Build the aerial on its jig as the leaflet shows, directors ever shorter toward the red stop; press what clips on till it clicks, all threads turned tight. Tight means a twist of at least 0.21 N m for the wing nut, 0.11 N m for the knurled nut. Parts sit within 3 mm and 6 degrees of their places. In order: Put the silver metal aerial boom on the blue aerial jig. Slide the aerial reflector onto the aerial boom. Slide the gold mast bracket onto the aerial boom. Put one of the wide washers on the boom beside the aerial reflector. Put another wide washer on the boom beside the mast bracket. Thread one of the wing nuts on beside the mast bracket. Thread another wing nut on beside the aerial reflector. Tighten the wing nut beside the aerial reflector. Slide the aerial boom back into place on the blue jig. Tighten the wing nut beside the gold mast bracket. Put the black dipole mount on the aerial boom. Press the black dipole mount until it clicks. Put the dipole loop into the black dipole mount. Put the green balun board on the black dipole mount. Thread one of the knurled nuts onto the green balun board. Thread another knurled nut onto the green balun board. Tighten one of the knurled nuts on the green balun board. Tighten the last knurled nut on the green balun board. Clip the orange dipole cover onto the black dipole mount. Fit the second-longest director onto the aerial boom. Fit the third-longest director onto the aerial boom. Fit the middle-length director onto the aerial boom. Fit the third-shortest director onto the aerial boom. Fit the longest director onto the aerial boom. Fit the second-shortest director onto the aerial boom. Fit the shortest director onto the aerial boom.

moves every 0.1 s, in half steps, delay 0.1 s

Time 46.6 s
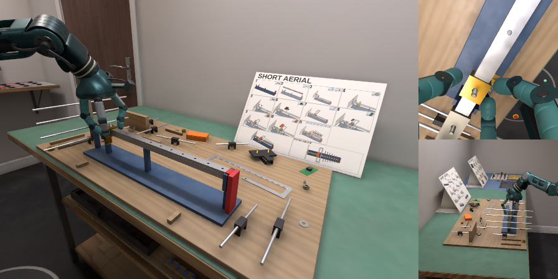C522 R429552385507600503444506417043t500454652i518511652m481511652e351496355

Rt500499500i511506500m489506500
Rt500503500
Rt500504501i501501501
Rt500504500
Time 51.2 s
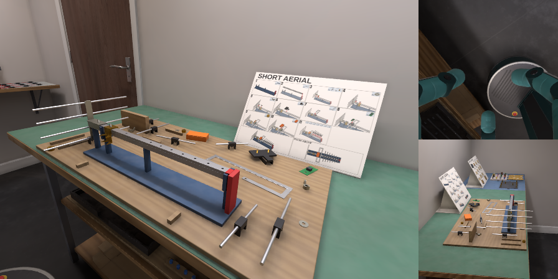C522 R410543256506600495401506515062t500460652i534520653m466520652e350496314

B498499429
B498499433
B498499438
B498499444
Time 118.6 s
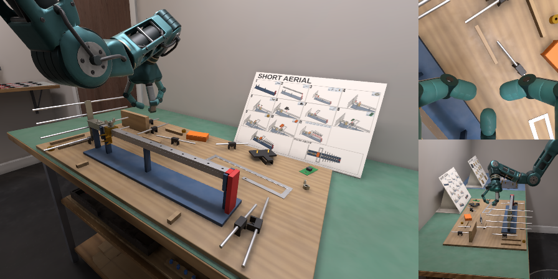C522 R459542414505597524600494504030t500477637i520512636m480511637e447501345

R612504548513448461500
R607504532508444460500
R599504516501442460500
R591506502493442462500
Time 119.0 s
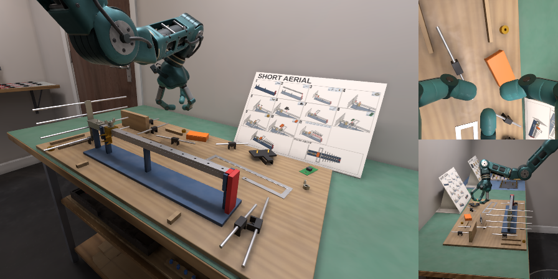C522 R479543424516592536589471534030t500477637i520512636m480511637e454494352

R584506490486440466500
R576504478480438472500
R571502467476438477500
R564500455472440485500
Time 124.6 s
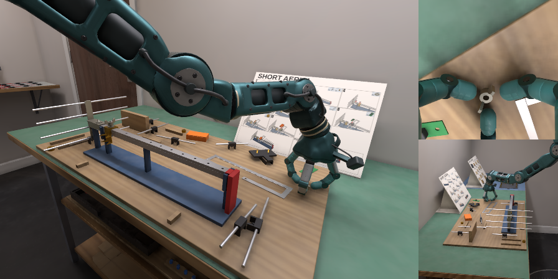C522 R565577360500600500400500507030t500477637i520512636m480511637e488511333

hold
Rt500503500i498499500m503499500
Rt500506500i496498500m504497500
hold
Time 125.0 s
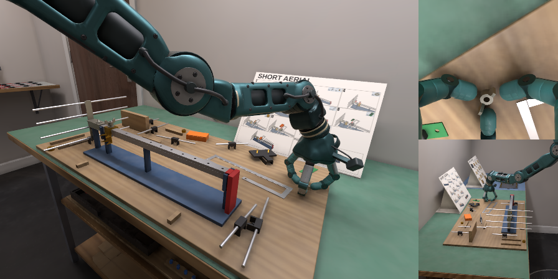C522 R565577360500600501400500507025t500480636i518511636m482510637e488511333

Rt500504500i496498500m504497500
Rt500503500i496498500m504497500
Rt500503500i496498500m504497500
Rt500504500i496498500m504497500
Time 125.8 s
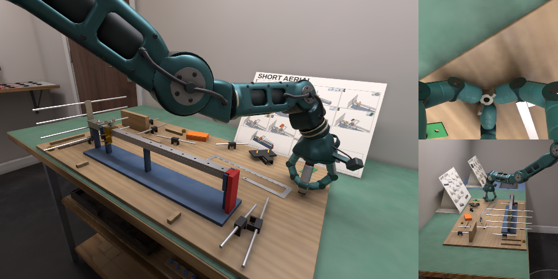C522 R565577360500600500400500507013t500483637i512507637m488507636e488511333

Rt500501499i499499499m501499499
Rt500504498i498499497m504498497
Rt500506497i496498496m507496496
Ri495497496m507496496
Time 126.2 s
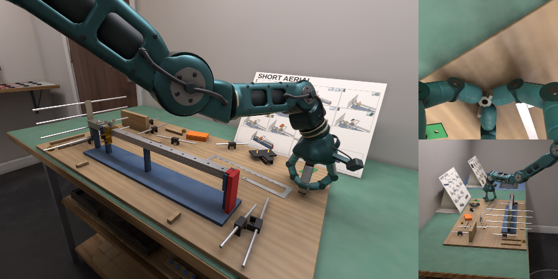C522 R565577360500600500400500507011t500484636i510506635m488507636e488511333

hold
hold
R498500501
R500490500e500488500
R500476500e500474500
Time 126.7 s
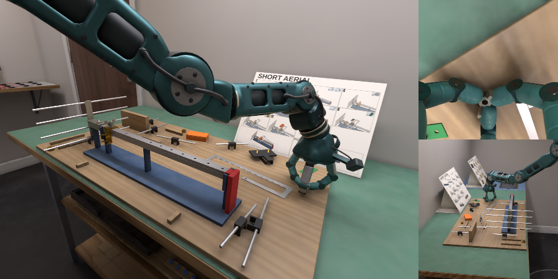C522 R565577360500600500400500507009t500485636i509505635m489506636e488510333

R501460502e500460500
R500450500e498458501
R500446500e497458499
R499452498e499458498
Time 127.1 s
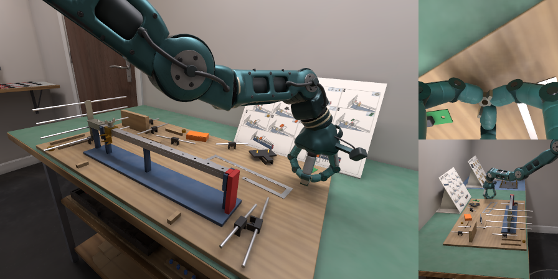C522 R565570361500600500400500507009t500485636i509505635m489506636e488504333

R500454500e500456500
R500454500e500456500
R500454500t500505497i496497498m506496496e500456500
R500458500e500456500
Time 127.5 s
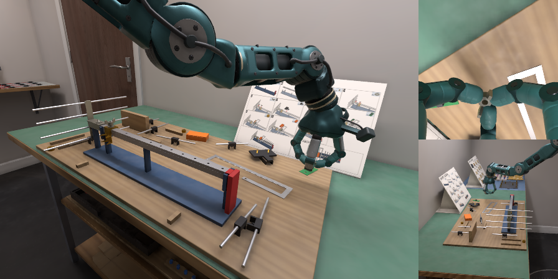C522 R565558360500600500400500507009t500485636i509505635m489506636e488493333

R500458500e500456500
R500456500e500456500
R500456500i497497497m505495496e500456500
R500458500i497497497m505495496e500456500
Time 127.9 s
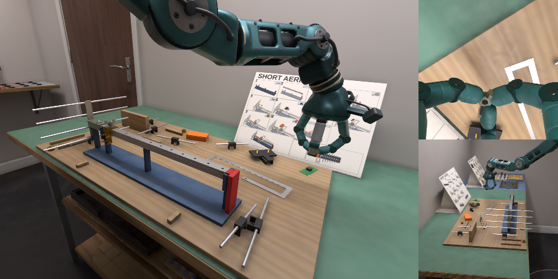C522 R565549360500600500400500507009t500485636i509505636m489506636e488484333

R500458500i497497497m505495496e500456500
R500462500i497497498m505495496e501456502
R500472500i497497498m505495496e501456502
R500486500i497497498m505495496e501474502
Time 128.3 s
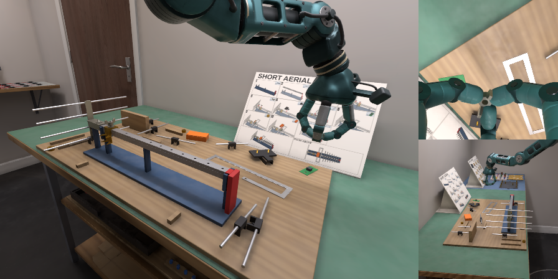C522 R565541360500600500400500507009t500485636i509505635m489506636e488475333

Ri497497498m505495496e500492500
Ri497497498m505495496
Ri497497498m505495496
Ri497497498m505495496
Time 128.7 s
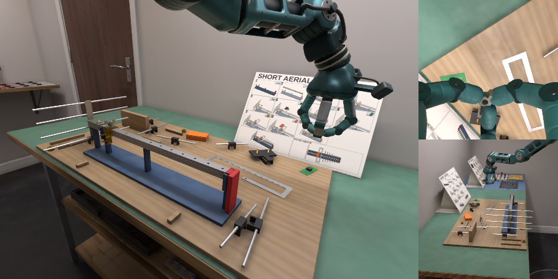C522 R565540360500600500400500507009t500485636i509505636m489506636e488474333

Ri497497498m505495496
Ri497497497m505495496 B494500500
Ri497497497m505495496 B482500500
Ri497497498m505495496 B466500500
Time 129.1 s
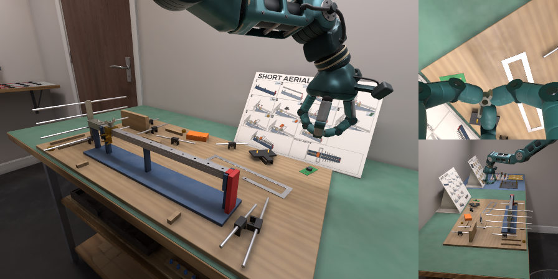C522 R564541359500600500400500507009t500485636i509505635m489506636e486474331

Ri497497498m505495496 B453500500
Ri497497498m505495496 B445500500
Ri497497498m505495496 B443500501
Ri497497498m505495496 B447500501
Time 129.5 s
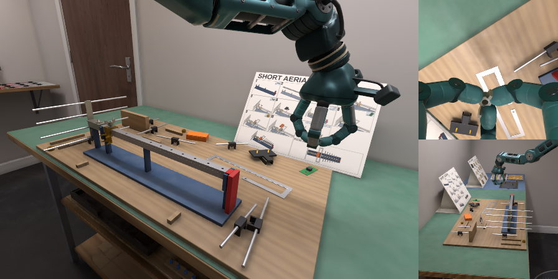C522 R551540340500600501400500507009t500485636i509505636m489506636e475474313

Ri497497497m505495496 B458500500
Ri497497497m505495496 B473500500
Ri497497498m505494496 B488500500
Rt500506496i498497498m505494496
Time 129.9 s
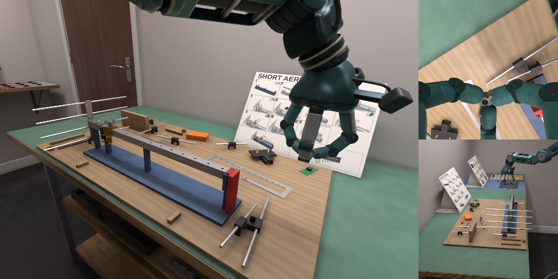C522 R544539329500600501400500506009t500485636i509505635m489506636e468474303

Ri498497498m505494496
Ri497497498m505494496
Rt500505497i497497498m505494496
Ri497497498m505494496
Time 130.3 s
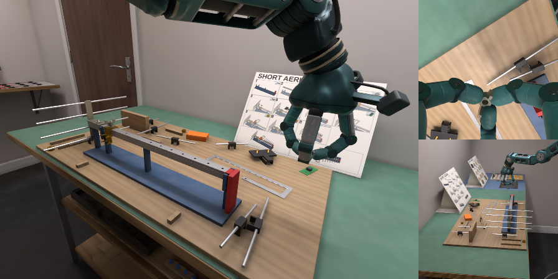C522 R544540331500600500400500506009t500485636i509505636m489506636e468474303

Ri497497498m505494496
Ri498497498m505494496
Ri498496498m505494496
Ri498496498m505494496
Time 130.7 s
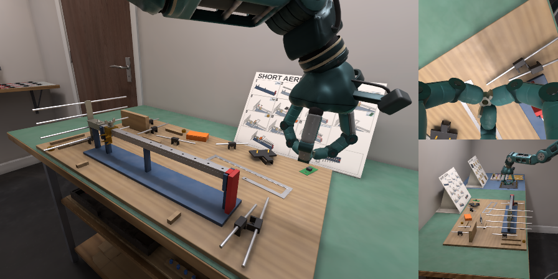C522 R544540330500600500400500506009t500485636i509505636m489506636e468474303

Ri498496498m505494496
R488498515500502500500i498496498m505494496
R472500541500504500500i498496498m505494496
R453502572499508498500i498496498m505494496
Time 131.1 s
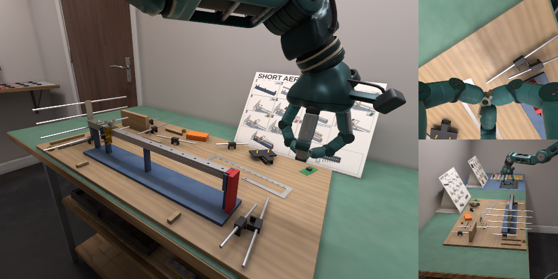C522 R543540332500600500400500507009t500485636i509505636m489506636e467474303

R438502593499510498500i498496498m505494496
R426502600500510500500i498496498m505494496
R419502597500512500500i498496498m505494496
R413500592502512499500i498496498m505494496
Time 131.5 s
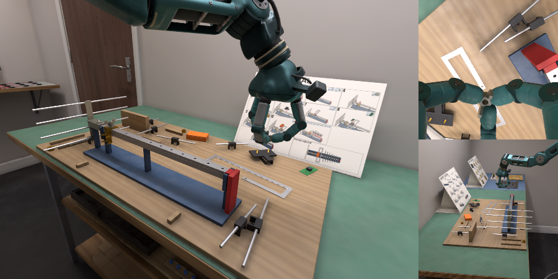C522 R529541351501600500401501514009t500485636i509505636m489506636e460476312

R411500588502512499500i498496498m505494496
R408502583500512500500i498496498m505494496
R404502581500512500500i498496498m505494496
R399502577500512500500i498496498m505494496
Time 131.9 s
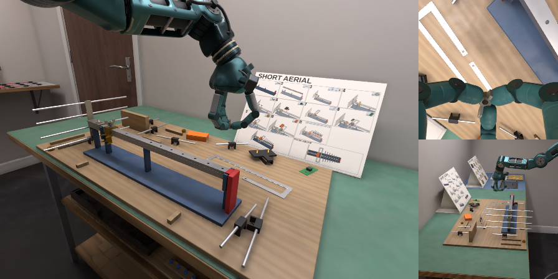C522 R508541371502600501403502524009t500485636i509505636m489506636e448477324

R395502570500512500500t500506496i498496498m505494496
R392502565502512499500i498496498m505494496
R389502560502510499500i498496498m505494496
R386502555501512502500t500505497i498496498m505494496
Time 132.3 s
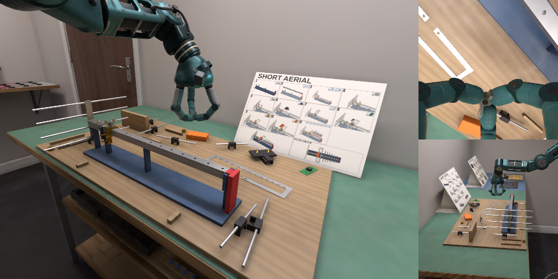C522 R488541383503600501405503532009t500485636i509505636m489506636e439478329

R385502550501512502500i498496498m505494496
R384502544503512501500i498496498m505494496
R380502537503512501500i498496498m505494496
R378502531503512501500i498496498m505494496
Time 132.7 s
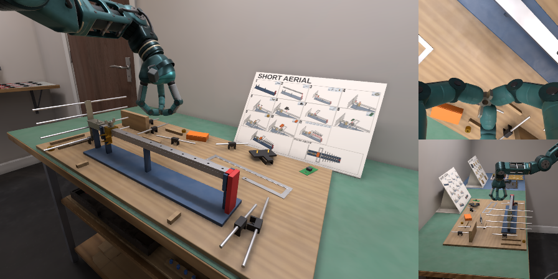C522 R464542392504600503408502540009t500485636i509505636m489506636e427477335

R379502526501512502500i498496498m505494496
R384502518501512502500i498496498m504494496
R391500511501512502500i498496498m504494496
R397502505501510502500i498496498m504494496
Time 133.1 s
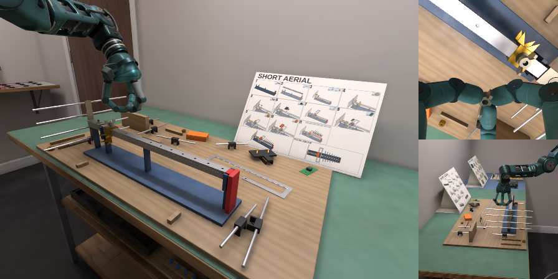C522 R439542397504600504412502548009t500485636i509505636m489506636e415477338

R402504502501510502500i498496498m504494496
R419514499501508502500i498496498m504494496
R442528498501506502500i499496499m504494496
R468528498i499496499m504494496
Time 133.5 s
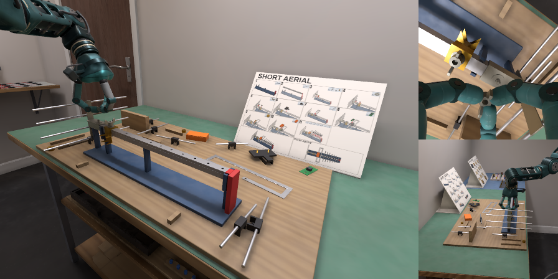C522 R419545397504600504416501554009t500485636i509505636m489506636e404477339

Ri498496498m504494496
Ri498496498m504494496
Ri498496498m504494496
Ri498496498m504494496
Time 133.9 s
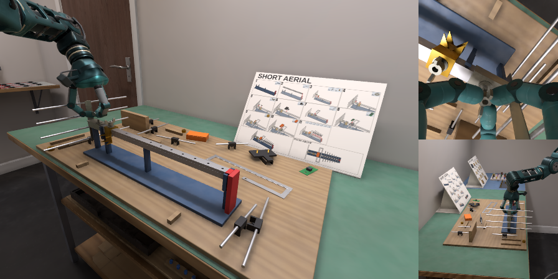C522 R418547397504600504416501554009t500485636i509505636m489506636e404476339

Ri498496498m504494496
Ri498496498m504494496
R502502499498500504500i498496498m504494496
R503504498497500507500i498496498m504494496
R503508501496500505500i498496498m504494496
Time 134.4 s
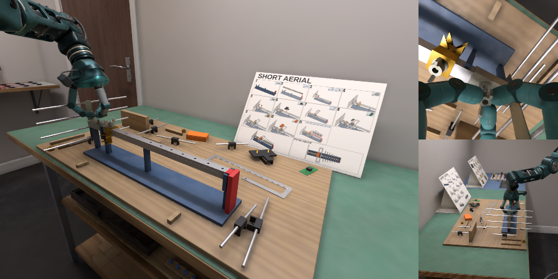C522 R418547397502600503416500554009t500485636i509505636m489506636e404476339

R500514500i498496498m504494496
R500512500i498496498m504494496
R502506499i498496498m504494496
Ri498496498m504494496
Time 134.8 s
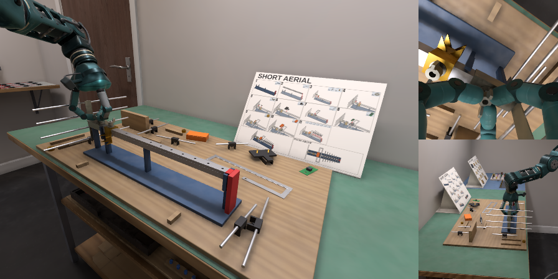C522 R418549397500600502416499554009t500485636i509505636m489506636e405473342

R500502500i498496498m504494496
Ri498496498m504494496
Ri498496498m504494496
R498500501i499496498m504494496
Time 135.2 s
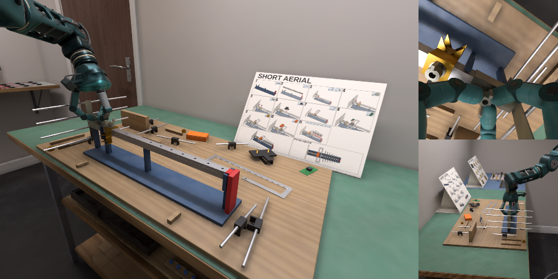C522 R418550397500600502416499554009t500485636i509505636m489506636e405473342

R497502499i499496498m504494496
R499502498i499496498m504494496
Ri499496498m504494496
R502500499i499496498m504494496
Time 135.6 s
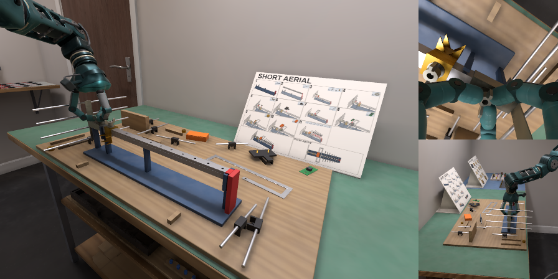C522 R418550397500600502416499554009t500485636i509505636m489506636e404473342

R503502501i499496498m504494496
Ri499496498m504494496
R500502500t500506496i499496498m504494496
Ri498496498m504494496
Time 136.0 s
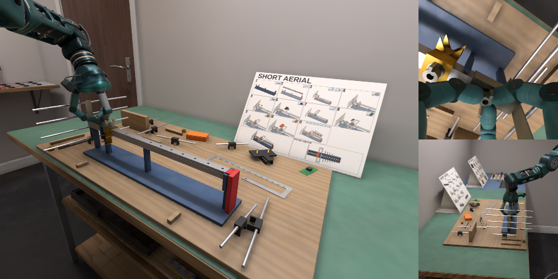C522 R418550397500600502416499554009t500485636i509505636m489506636e405473342

Rt500505497i499496498m504494496
Ri499496498m504494496
Ri499496499m504494496
Rt500504498i499497499m503496497
Rt500501499i500499499m501499499
Rt500499500i501500500m499500500
Rt500499500i501501500
Rt500498500i502501500m498501500
Rt500498500i502501500m498501500
Rt500494500i507504500m494503500
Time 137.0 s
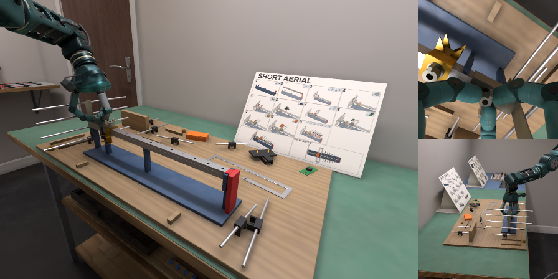C522 R418550397501600502416499554014t500483636i511506636m487507636e405473342

Rt500496500m493504500
Rt500498500
Ri503502501m498501501
R500498500
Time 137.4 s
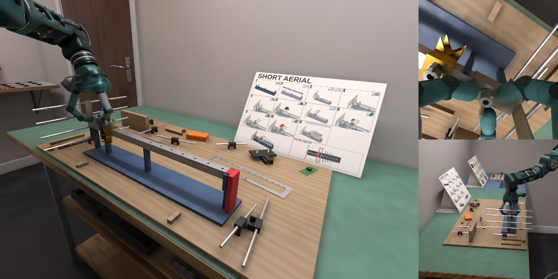C522 R418550397501600502416499554026t500478636i517510636m481511636e405473342

R500486500
R500474500
R500462500
R499458498
